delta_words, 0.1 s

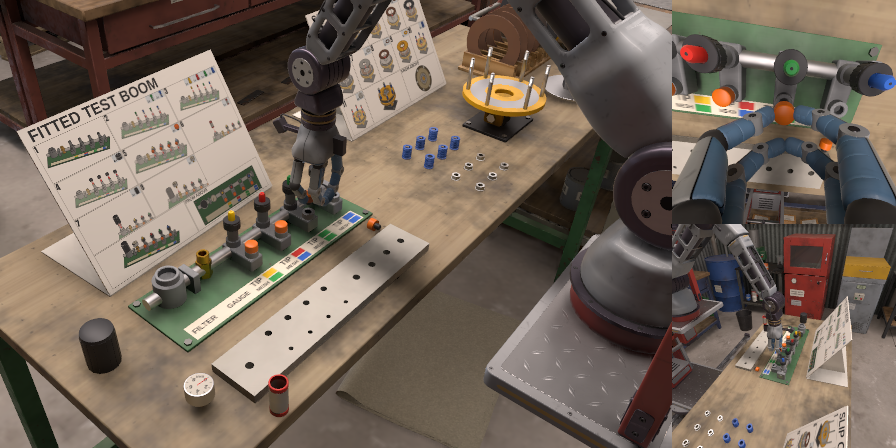R -12 682 975, 0 100 -1, 50 1 87, 17, tips 19 -16 146, 18 17 146, -18 7 143, -18 -5 142. Base. Camera 1576, 2 61 79, 100 -3 0

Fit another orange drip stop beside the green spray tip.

R down 1 tipaway 0 close 15t500515494i500478491m500489495r500511495 B500500500
